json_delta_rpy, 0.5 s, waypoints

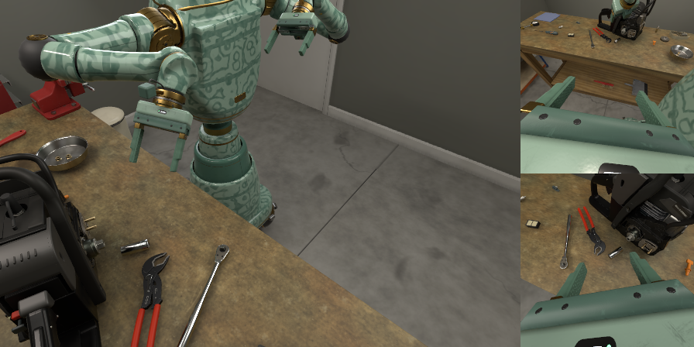R 393 -510 1088, 26 -66 -71, -83 -53 19, 78. L 343 9 1161, 18 -85 -50, -98 -11 -16, 110. Camera 922 -755 1537, -49 55 -68, 75 66 -2

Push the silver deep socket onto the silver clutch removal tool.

{"right": {"position": {"x": 6.1, "y": -26.0, "z": -42.6}, "rotation": {"roll": 4.0, "pitch": -2.9, "yaw": -20.0}, "grip": 0.65}}
